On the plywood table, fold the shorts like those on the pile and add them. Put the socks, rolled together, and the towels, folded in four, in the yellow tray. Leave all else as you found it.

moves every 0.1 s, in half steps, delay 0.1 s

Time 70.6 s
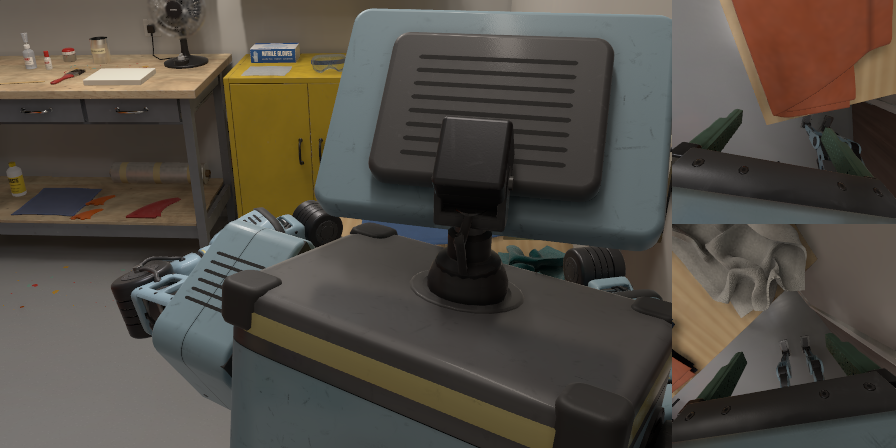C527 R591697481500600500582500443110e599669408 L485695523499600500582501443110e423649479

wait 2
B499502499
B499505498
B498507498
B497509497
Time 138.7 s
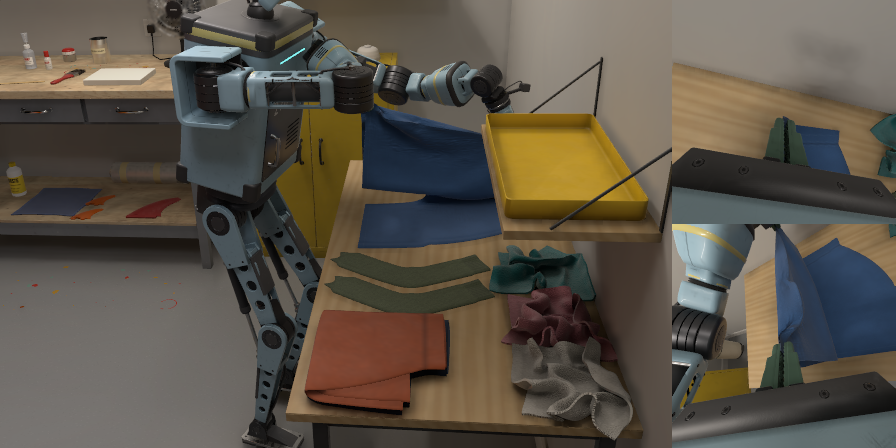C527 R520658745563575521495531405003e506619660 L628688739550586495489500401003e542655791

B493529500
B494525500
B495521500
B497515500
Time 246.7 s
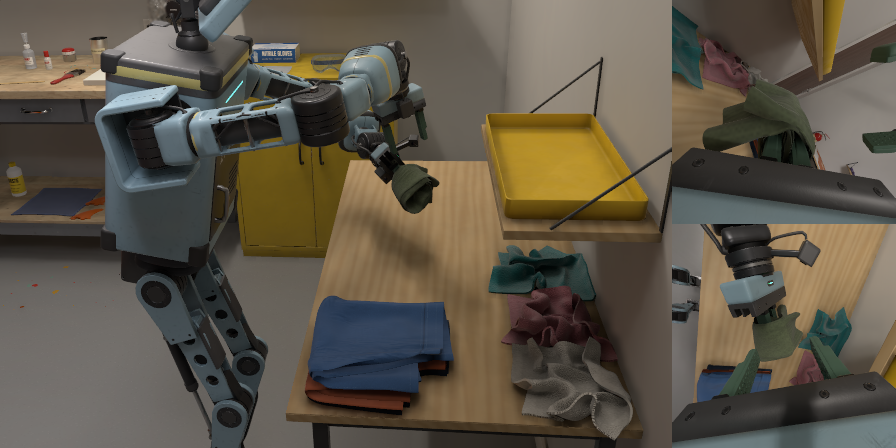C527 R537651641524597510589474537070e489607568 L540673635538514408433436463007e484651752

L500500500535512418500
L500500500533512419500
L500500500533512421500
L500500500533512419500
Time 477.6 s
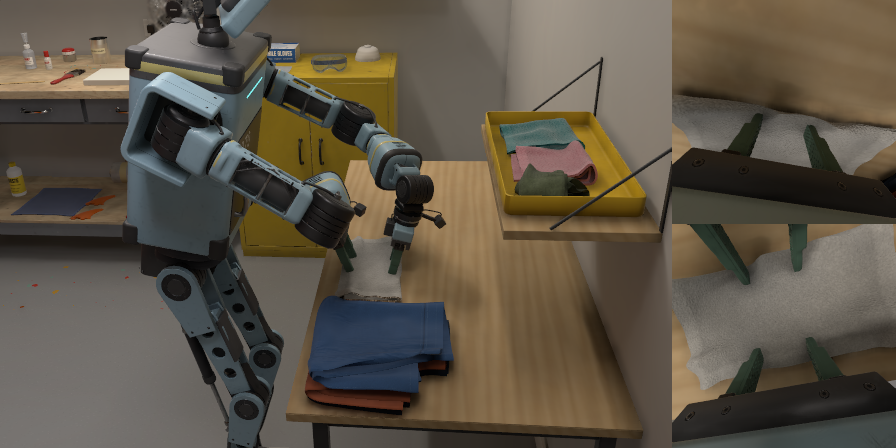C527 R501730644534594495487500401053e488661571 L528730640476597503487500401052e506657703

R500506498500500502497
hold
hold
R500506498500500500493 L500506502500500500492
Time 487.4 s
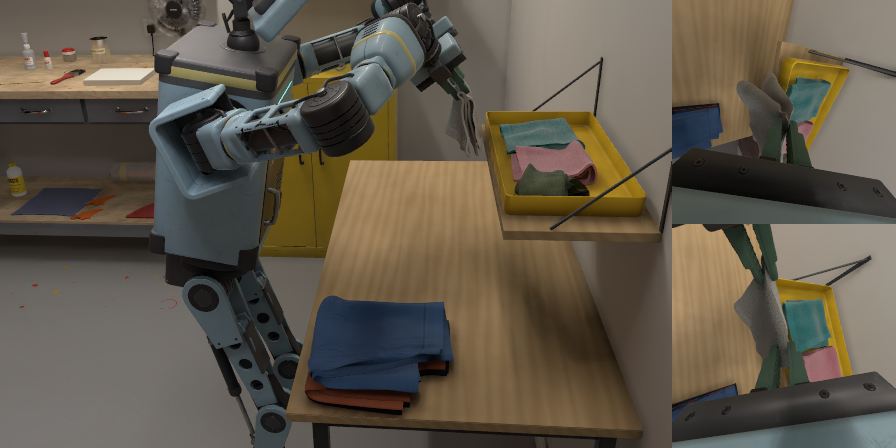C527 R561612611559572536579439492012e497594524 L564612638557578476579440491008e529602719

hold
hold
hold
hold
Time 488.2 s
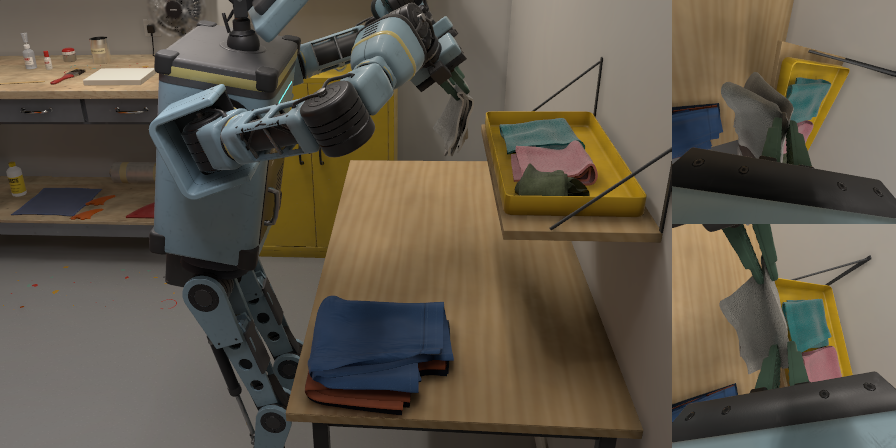C527 R562612611559572536579440491012e497594524 L565612637557579476579440491008e530602719

hold
hold
hold
hold
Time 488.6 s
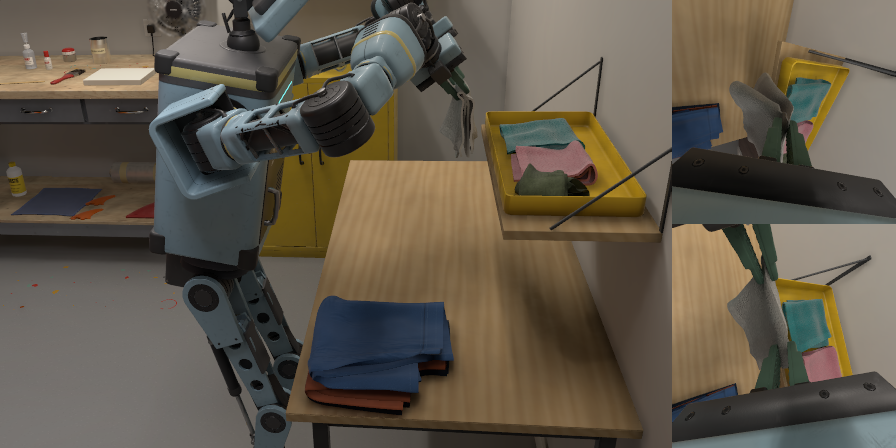C527 R561612611559572536579440491012e497594524 L565612637557579476579440491008e530602719

hold
hold
hold
hold
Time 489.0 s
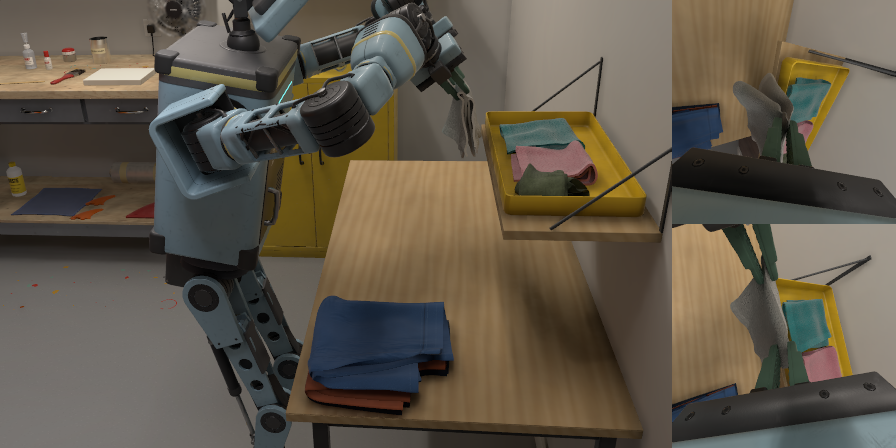C527 R561612611559572536579440491012e497594524 L565612637557579476579440491008e530602719

hold
hold
hold
hold
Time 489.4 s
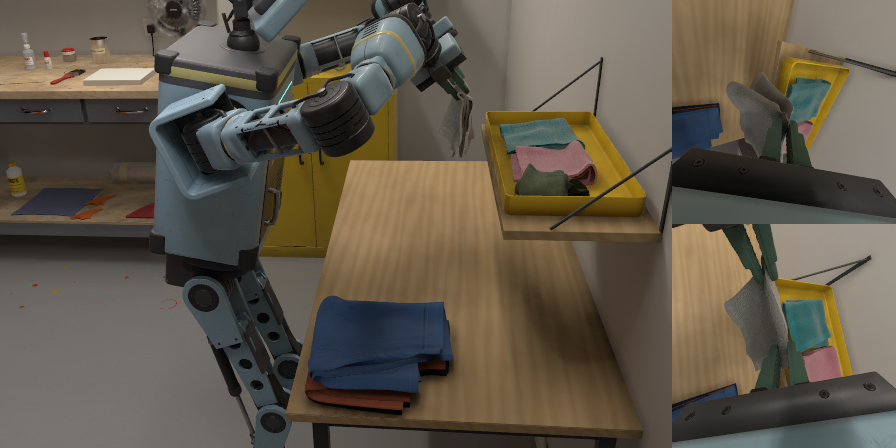C527 R561612611559572536579440491012e497594524 L565612637557579476579440491008e530602719

hold
hold
hold
hold
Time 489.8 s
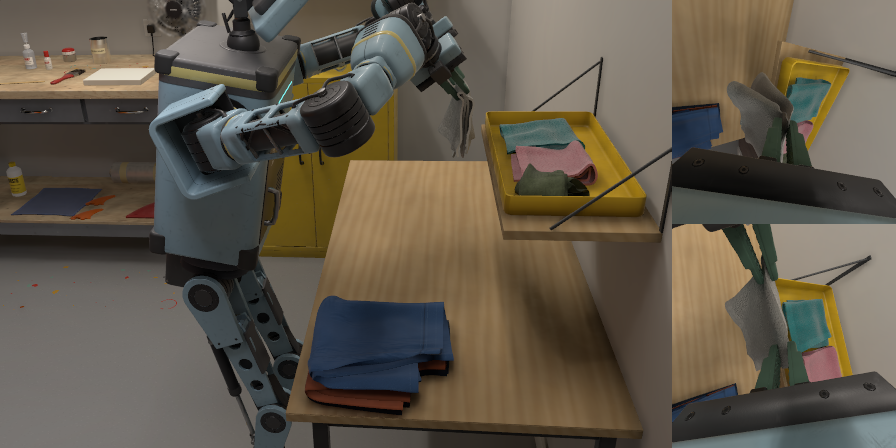C527 R561612611559572536579440491012e497594524 L565612637557579476579440491008e530602719

hold
hold
hold
hold
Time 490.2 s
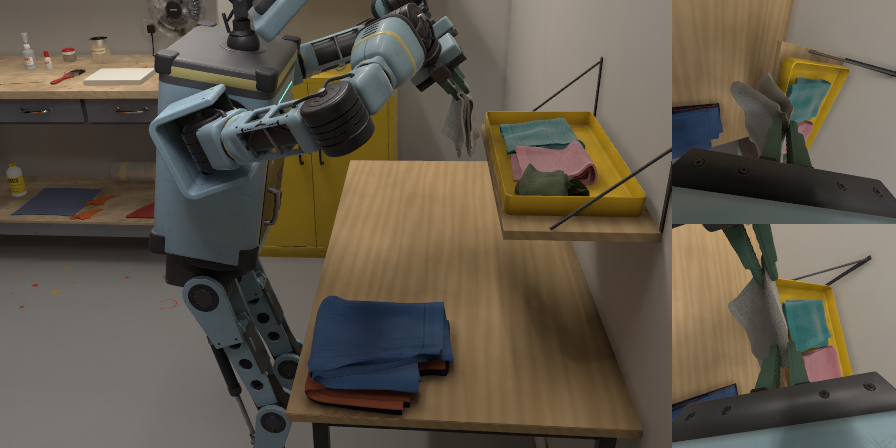C527 R561612611559572536579440491012e497594524 L565612637557579476579440491008e530602719

hold
hold
R522500497 L522500497
R544502496500500498500 L544502494500500498500
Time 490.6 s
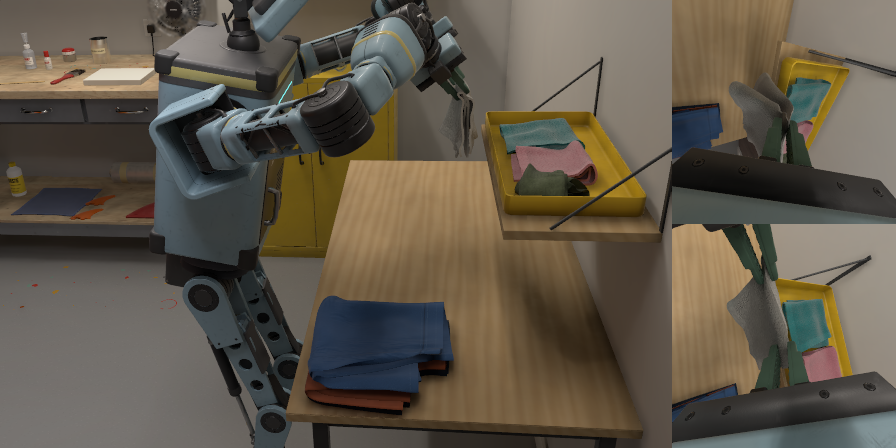C527 R563612611559572536579439492012e497595525 L566612637557578476579440491008e530602719

R562506494 L562506492
R570506492 L570506492
R570508492 L570508492
R566510493500502502500 L566512491500500500500
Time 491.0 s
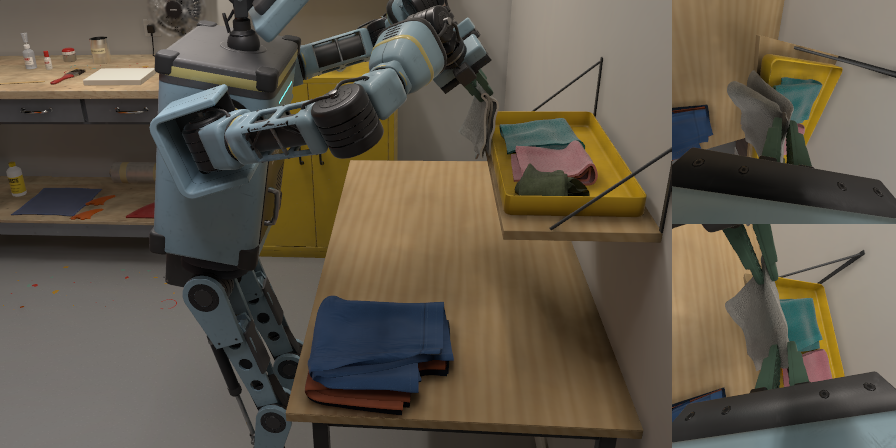C527 R577613609559572536579439492012e502597529 L580613635557578476579439491008e531604715

R564514492501502504500e521506528 L562516494500500502500e503502477
R560518493501500504500e519506529 L560516494501498504500e502500475
R554518494501500504500 L554516494501498504500e502502475
R548520495501500504500 L546520494499500504500
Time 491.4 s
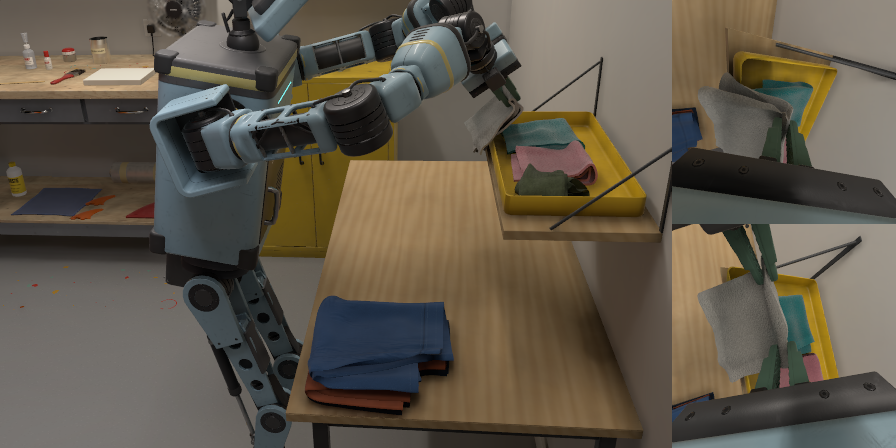C527 R590617608557574536581442491012e506599536 L593617634555580477581442491008e532605709

R542520495501500504500 L542520495499500504500
R538518495501500504500 L540518495
R536520496 L536520496500500502500
R536522496501502504500 L536522496501500504500
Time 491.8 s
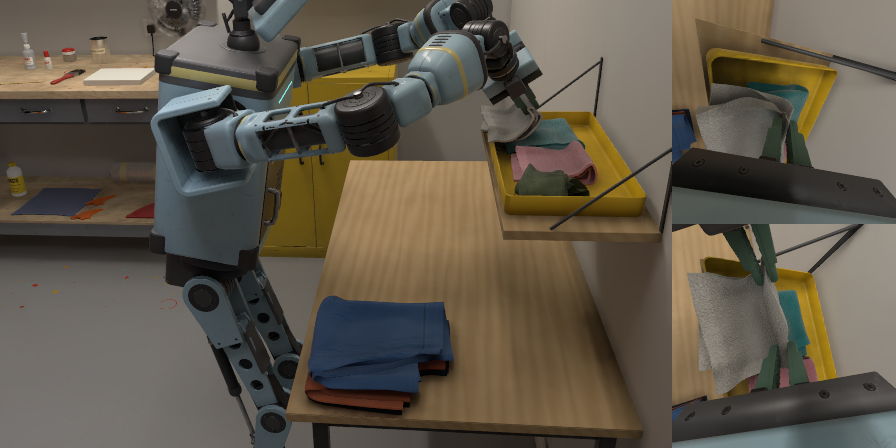C527 R599621607555575537583445491012e510602541 L602621633553582477583444491008e532606703

R536522496501502504500 L536522496501500504500
R536520496501500504500 L534522496501500504500
R534522496499500504500 L534522496501500504500
R532522497499500504500 L532520497501500504500
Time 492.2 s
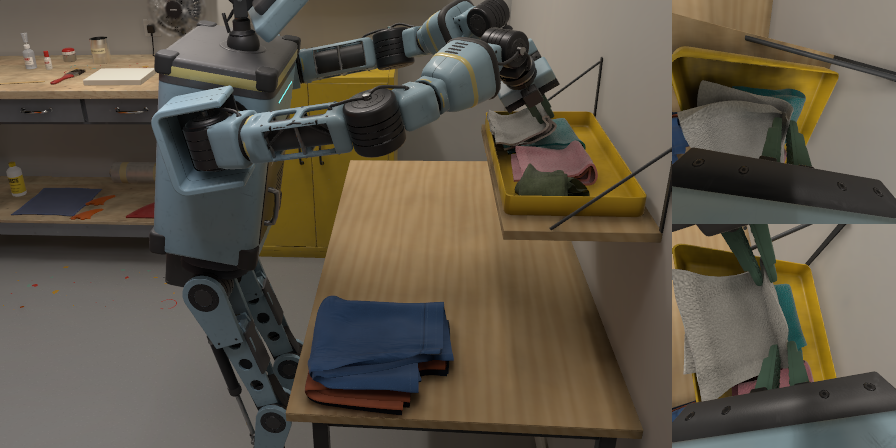C527 R607626606552577537585448491012e514604549 L610626632550584477584447490008e532607696

R530522497501500504500 L530520497501500504500
R528520496501500504500 L528520496499498504500
R528518496 L526518496
R526516496 L526516496500500498500
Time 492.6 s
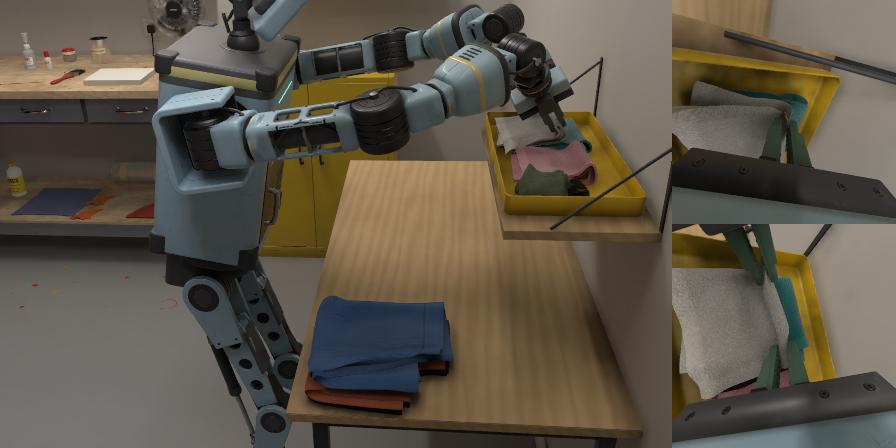C527 R613630605550578537586450491012e516606556 L616630631547585477586450491008e532607688

R522514497499502496500 L522514499
R516512498 L516512498
R510508498500500498500 L508506500
hold
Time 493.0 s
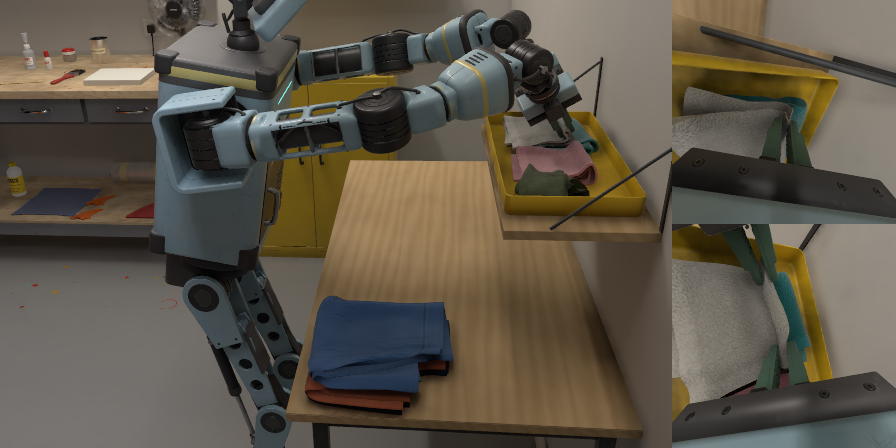C527 R616633605551578537585448490012e517608560 L619632631548585477585449490008e531607684

hold
hold
L502502500
R502498500500500500516 L502498500500500500520
R502492500 L502492500
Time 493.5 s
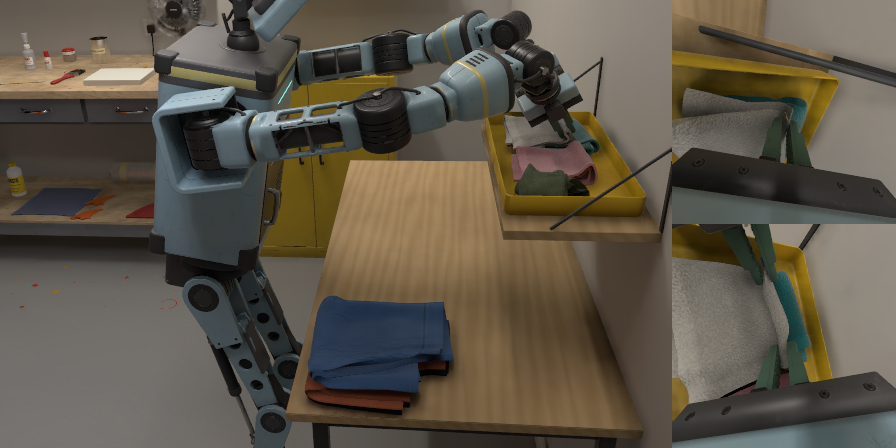C527 R617633605551578537585448490016e517608560 L619632631548584477585449490015e531607684

R498482500500500500526 L498482500500500500527
R490474502 L492474500
R474460504500500500505e490476474 L476460503502500498504
R455442502500500498500e482468449 L457444508e503482559
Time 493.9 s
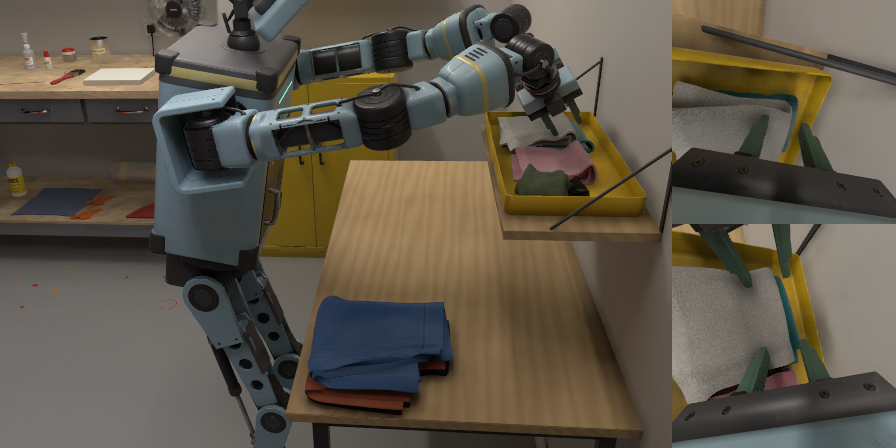C527 R614627605551578537585448490046e516604558 L617627631549584477585448490045e531605686

R440436499499500496500e472468432 L441436513499500496500
R429440496499500494500 L432442516499500496500
R426448492501500496500 L430450518499500496503
R427456486501500496500 L430454518499500496500
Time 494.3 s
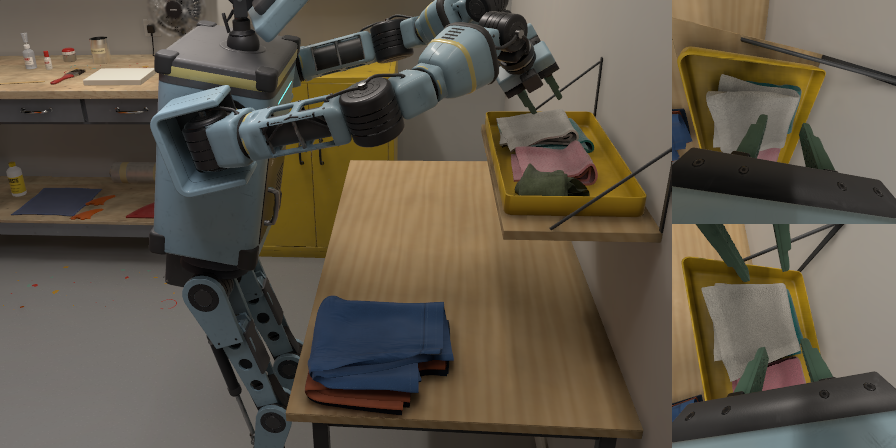C527 R600614604554576536583445490046e510598543 L603614635552582477583445491048e532602701

R435464486499498496504 L436462517499500496500
R446472488499498496500 L448472514499500496500
R465482492 L467484509
R487494497 L489494505
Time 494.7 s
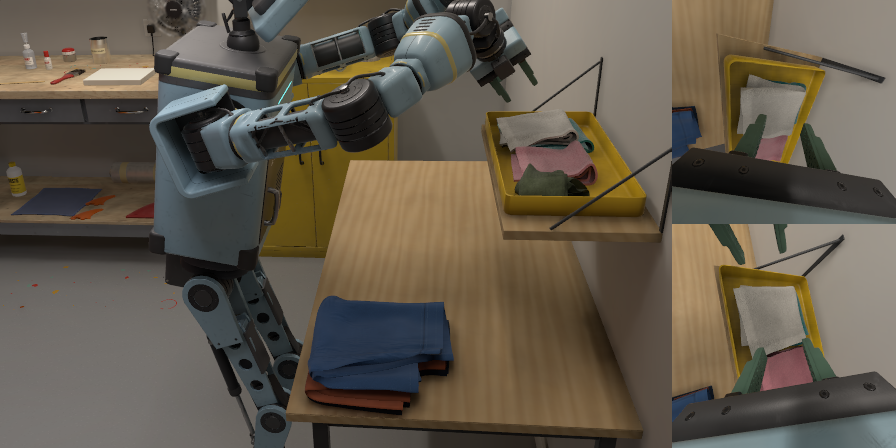C527 R588608601557574536581442491050e504596533 L592608638555580477581442491048e531600710

L500500500
R502500500
hold
hold
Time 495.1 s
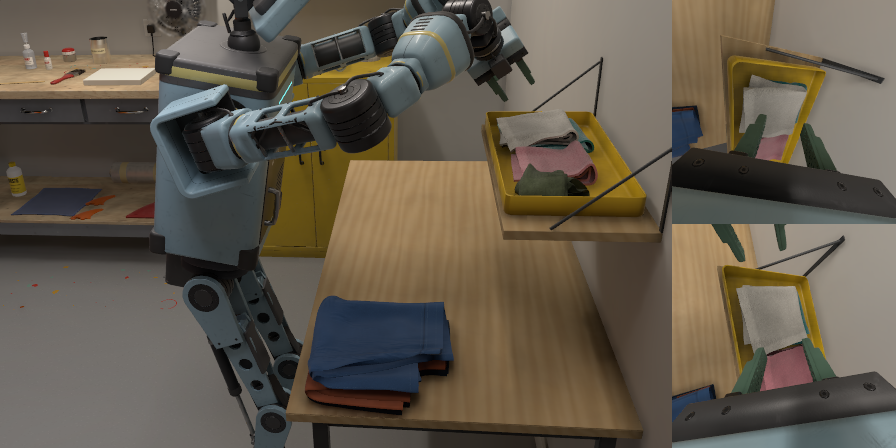C527 R588608601556574536582443491050e504596533 L592608638554581477582443491048e531600710

hold
hold
hold
R478502495500500498510e485494481 L478502511500500498511
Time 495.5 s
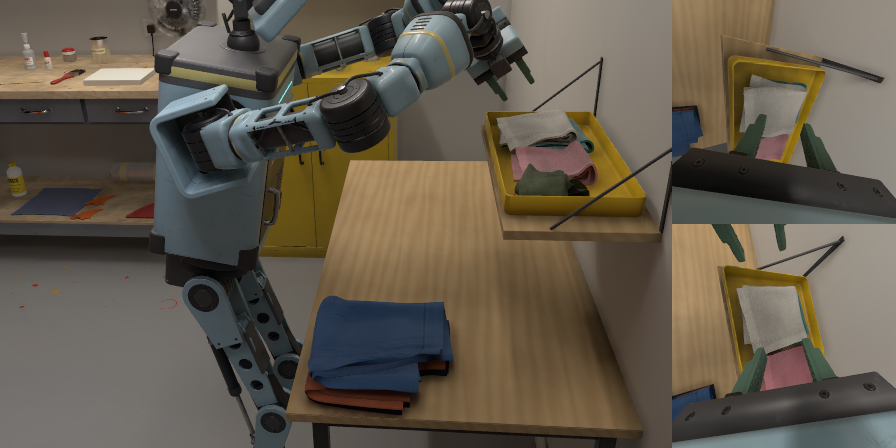C527 R588608601556574536582443491050e504596533 L592608638554581477582443491048e531600710

R453502490500500498520 L454502523500500498521
R429500485 L436500533e490502556
R420504483500500500510 L428504537500500500511
R419506479 L429506541
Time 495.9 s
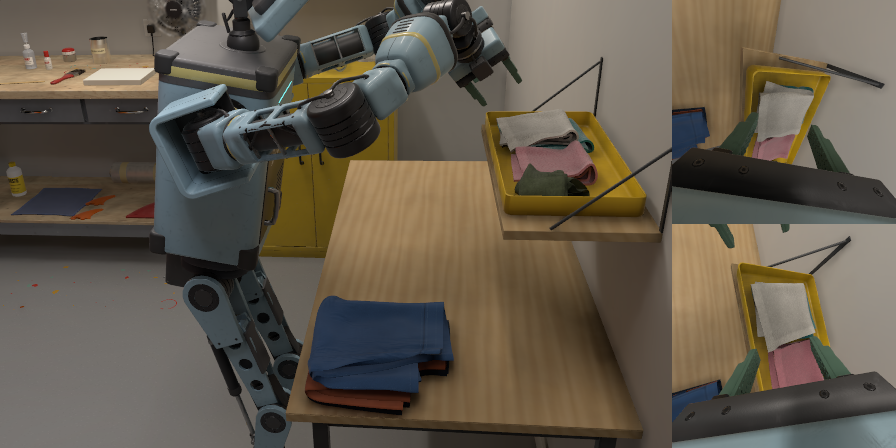C527 R575608598557574536581442491080e497596524 L579608644555580476581441491080e529601721

R423510478500500500510 L432510542500500500510
R429514477498500500500 L436512543498502500500
R433518474497502503509e458504460 L440518544497504503509
R437524473497502505500e457504463 L445524545495504505500e477518561
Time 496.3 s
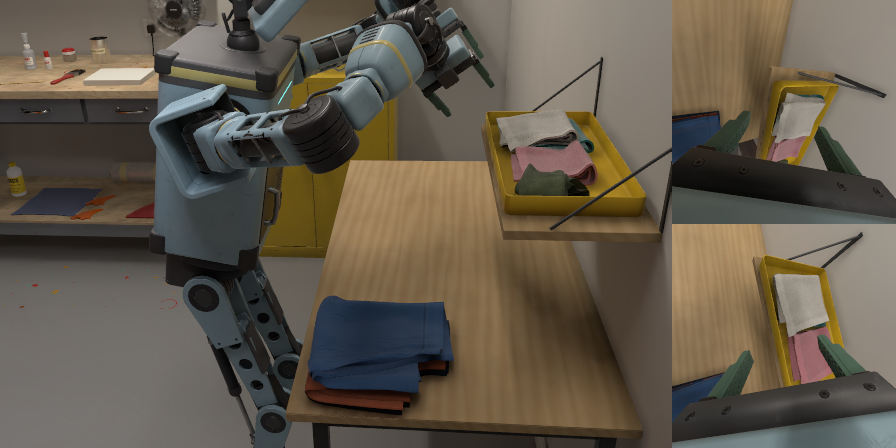C527 R559611593558574535581442491100e488598514 L566611653555579475580441491100e526605733

R441528474497502505510 L449528545495504505510
R452524478497502505500 L459522536495504505500
R465522483497502505500 L471522527
R481512490 L485512514498502502500
